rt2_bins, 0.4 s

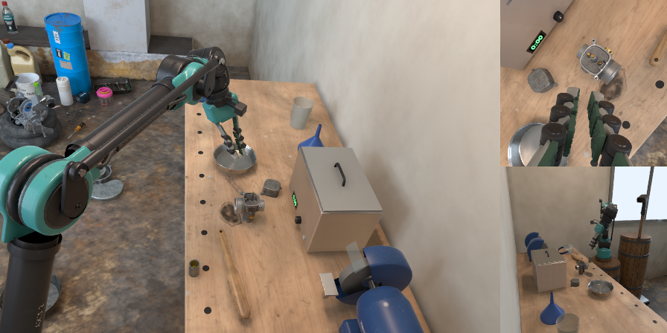R 667 504 228, 38 -18 -91, -86 -43 -27, 12. Camera 513 -301 903, 18 73 -66, 98 -12 13

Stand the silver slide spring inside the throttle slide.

0 130 130 129 134 131 74 181
